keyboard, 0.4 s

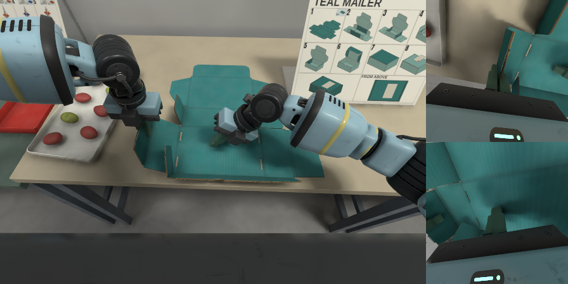R 4 498 320, -58 81 2, 81 58 0, 0. L -178 434 314, -3 100 0, 100 3 -4, 2. Base. Camera 1294, 0 84 54, 100 0 0

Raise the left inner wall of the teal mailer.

L> d64 r38 s2 j5 x2
